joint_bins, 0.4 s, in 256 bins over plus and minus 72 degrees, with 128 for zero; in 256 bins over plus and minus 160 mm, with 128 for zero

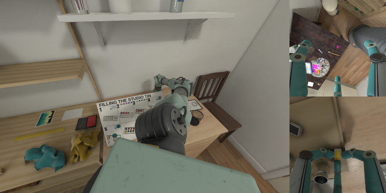R joints 133 115 -144 59 -122 83 -60, 116 -764 16, 0 0 -100, -98 18 0, 20, tips 0 -18 133, 15 10 133, -15 8 131. L joints -11 141 10 101 -68 92 -103, 398 389 466, 0 0 -100, 0 -100 0, 142, tips 0 82 147, 71 -41 147, -71 -41 147. Torso joints 440. Base. Head -74 42. Camera 45 -82 683, 20 -71 -67, -96 -27 0

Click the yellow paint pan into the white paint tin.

117 127 139 134 128 132 130 9 128 128 128 128 128 128 128 128 128 128 128 128 128 128 128 128 255 128 128 128 128 128 128 128 128 128 128 128 128 128 128 128
